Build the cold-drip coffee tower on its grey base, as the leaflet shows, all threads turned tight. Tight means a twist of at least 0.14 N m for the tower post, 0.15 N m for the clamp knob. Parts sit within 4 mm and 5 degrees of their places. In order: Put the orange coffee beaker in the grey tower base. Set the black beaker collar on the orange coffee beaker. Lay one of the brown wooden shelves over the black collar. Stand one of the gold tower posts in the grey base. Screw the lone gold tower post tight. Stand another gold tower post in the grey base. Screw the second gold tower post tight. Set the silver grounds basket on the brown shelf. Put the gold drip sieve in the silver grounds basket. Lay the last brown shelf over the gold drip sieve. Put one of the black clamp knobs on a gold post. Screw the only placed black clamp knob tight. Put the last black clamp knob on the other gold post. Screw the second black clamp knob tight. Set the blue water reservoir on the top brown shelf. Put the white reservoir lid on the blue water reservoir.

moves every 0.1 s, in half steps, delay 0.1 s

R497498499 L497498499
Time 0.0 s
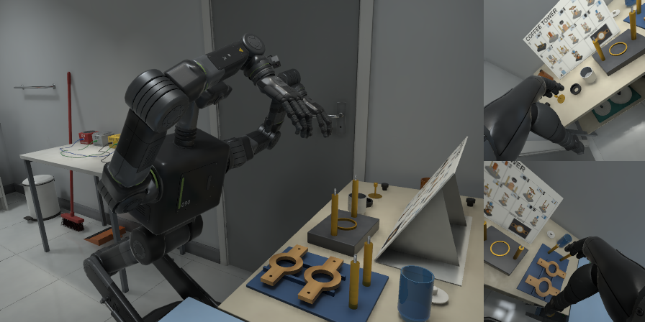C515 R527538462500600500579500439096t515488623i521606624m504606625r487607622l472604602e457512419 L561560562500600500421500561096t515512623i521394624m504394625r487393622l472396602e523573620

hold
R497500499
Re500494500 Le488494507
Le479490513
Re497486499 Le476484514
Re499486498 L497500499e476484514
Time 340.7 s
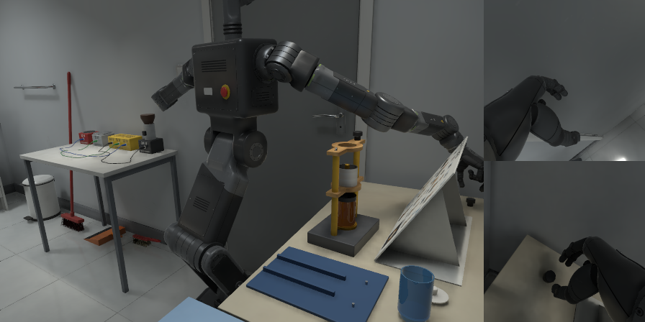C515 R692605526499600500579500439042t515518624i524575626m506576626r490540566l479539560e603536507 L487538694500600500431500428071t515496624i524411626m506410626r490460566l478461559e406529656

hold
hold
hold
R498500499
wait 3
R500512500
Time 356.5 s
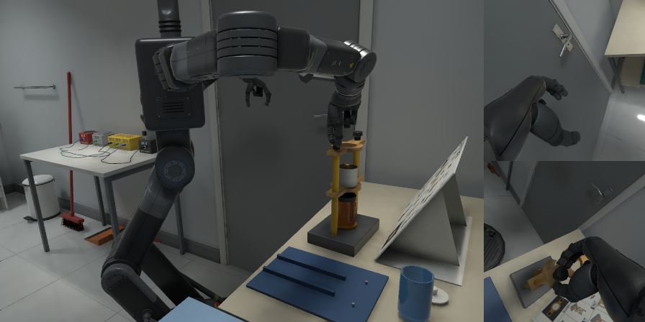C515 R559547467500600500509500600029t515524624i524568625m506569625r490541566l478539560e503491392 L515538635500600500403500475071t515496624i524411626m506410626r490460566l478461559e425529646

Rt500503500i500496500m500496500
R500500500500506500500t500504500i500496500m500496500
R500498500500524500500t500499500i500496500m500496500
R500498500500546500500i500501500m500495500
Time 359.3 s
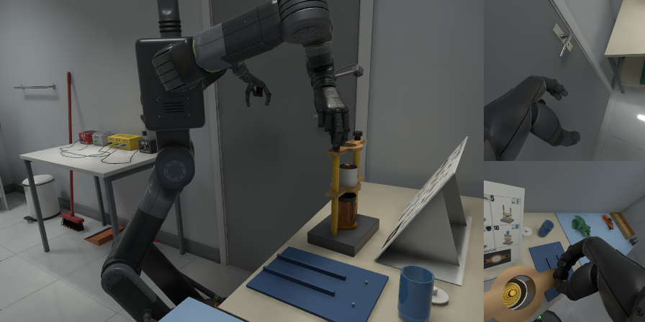C515 R559547467501600499508499400021t514528624i524563625m506564625r490543556l478542551e531474425 L515538635500600500403500475071t515496624i524411626m506410626r490460566l478461559e425529646

R500500500502476502500t499498500i500501500m500501500e493492493
R500500500500448502500t500498500i500501500m500502500
R500500500500414500500t500497500i500502500m500503500
R500498498500388500500t501496500i500507500m500506500r500499502l500499503e452498433
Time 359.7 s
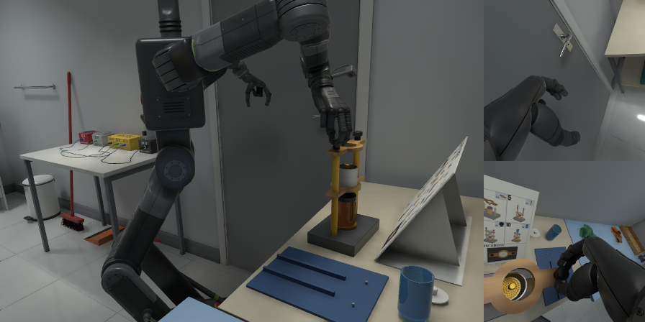C515 R559547468500600500530500405026t514526624i524566626m506567626r490543556l478542551e529473423 L515538635500600500403500475071t515496624i524411626m506410626r490460566l478461559e425529646

R499498496500376500500r500498506
R499498496500376500500i500504500m500502500r500499504l501498506
R499500496502376500500r500499502l500499503
R499500496502378500500r500498504l500500503
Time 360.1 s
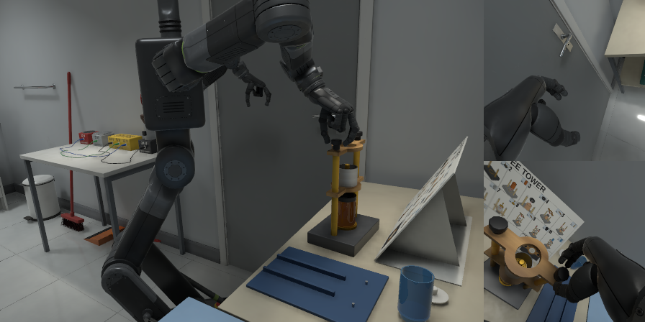C515 R559547468499600500589500455035t514523624i524572626m506572626r490541560l478540556e519474408 L515538635500600500403500475071t515496624i524411626m506410626r490460566l478461559e425529646

R499500496502384500500l500500502
R500498498500390498500
R502500498500400500500r500500502l501500501
R502500498502408500500l501500501
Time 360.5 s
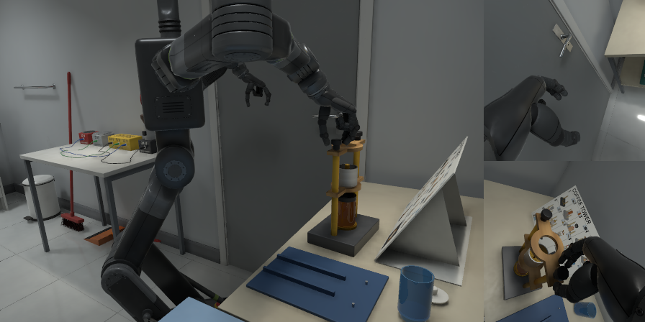C515 R559547467500600499596500529035t514522624i524572626m506572626r490539564l478540558e501483392 L514538635500600500403500475071t515496624i524411626m506410626r490460566l478461559e425529646

R504500499502414502500r500501501
R504500499502414502500r500501501
R504498499502416500500l500499501e506518501
R502498500502414500500
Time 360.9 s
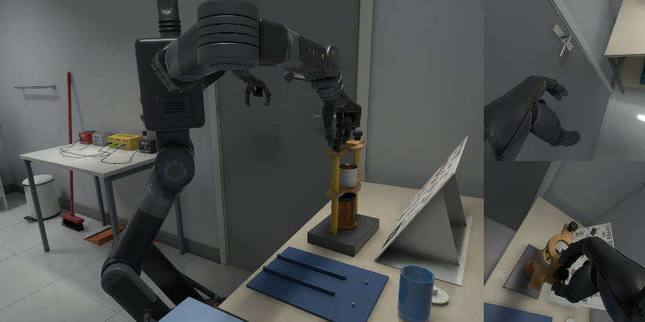C515 R559547467499600499565501576035t514522624i524572626m506572626r490540566l479540559e496487389 L514538635500600500403500475071t515496624i524411626m506410626r490460566l478461559e425529646

R502500500502408500500e535526514
R502498500502404500500
R500500500502428500500
hold
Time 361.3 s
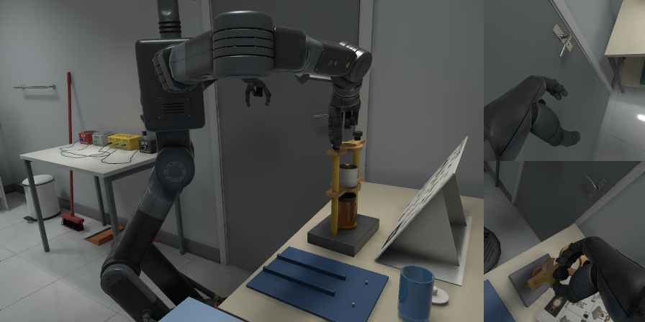C515 R559547467500600500511500599035t514522624i524572626m506572626r490540566l478539560e501491392 L514538635500600500403500475071t515496624i524411626m506410626r490460566l478461559e425530646

hold
R500498500
R500498500500500500500
hold
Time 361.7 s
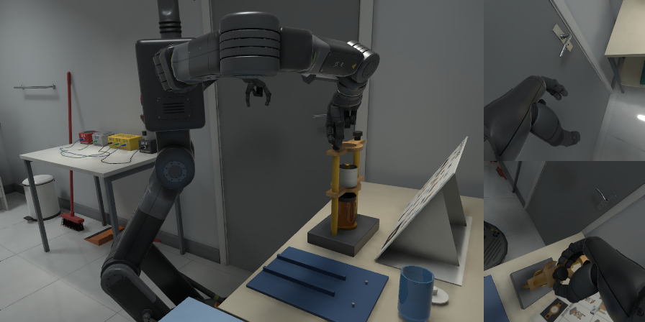C515 R559547467500600500503500600035t514522624i524572626m506572626r490540566l478539560e504491393 L515538635500600500403500475071t515496624i524411626m506410626r490460566l478461559e425529646

hold
Rt501504500i499494500m500495500
hold
Rt500504500i500493500m500494500
Rt500504500i500494499m500494499
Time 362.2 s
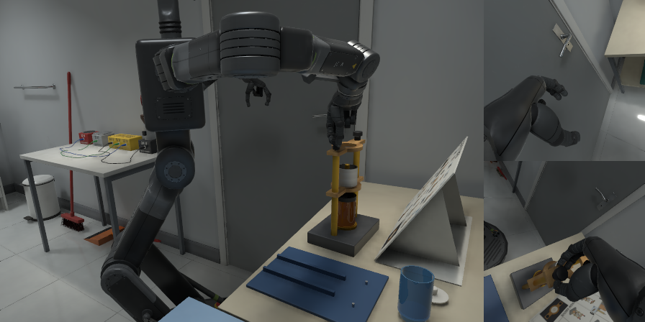C515 R559547467500600500503500600027t515525624i523567626m506567626r490540566l478539560e504491393 L515538635500600500403500475071t515496624i524411626m506410626r490460566l478461559e425529646

R500500500500502500500t500499500i500494500m500494500
R500500500500506500500i500499500m500495500
R500500498500524500500t501506499i499497499m500499499
R502500498500546500500t501514497i499495498m500497498r500500497l501500498
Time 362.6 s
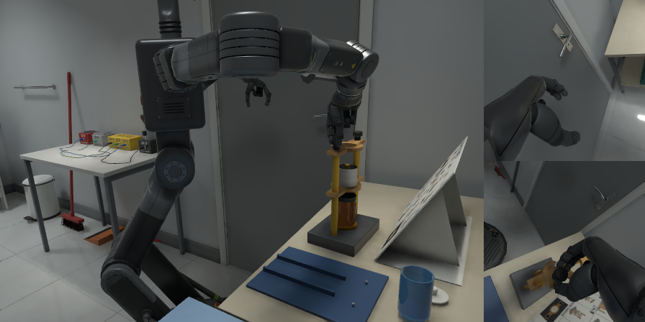C515 R559547468500600500505500600023t515525624i524563626m506562626r490540566l478539560e504491393 L515538635500600500403500475071t515496624i524411626m506410626r490460566l478461559e425529646

R501500496500568500500
R500500498500580500500t501511497m500496498r500500497l501501497
R500498500500586500500i499494498m500495498r500500497
R500500500500590500500t502511497i499493497m500494497r500500497l501500497
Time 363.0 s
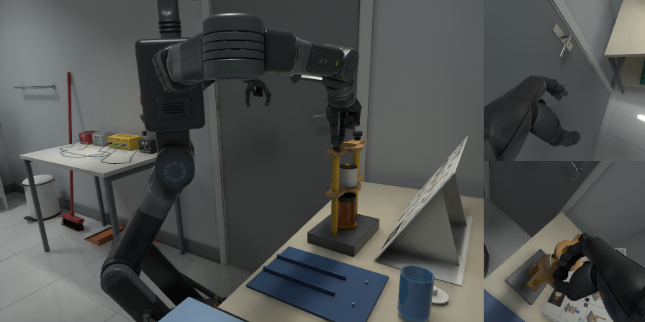C515 R559547467500600500548500588021t514528624i524564626m506564625r490540563l479539557e498491390 L514538635500600500403500475071t515496624i524411626m506410626r490460566l478461559e425530646

R500500500500590500500t503513497i499492498m500493497r500500497l500500498
R500498500500590500500t503514496r500500497l500500498
R500498500500592500500r500501497l500500498
R500498502500598500500l500501498
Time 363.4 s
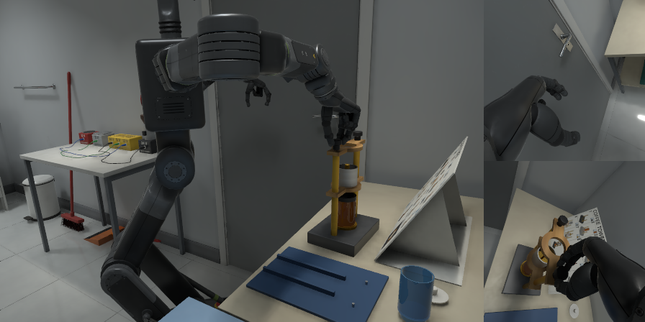C515 R559547467500600500588500547020t514528624i524563626m507563625r490540559l479540554e496492389 L515538635500600500403500475071t515496624i524411626m506410626r490460566l478461559e425529646

R500498502500608500500i498492497r500501498l500501498
R500498502500616500500
R502498502500618500500
R502498502498620500500r499501499l500501499e604480586
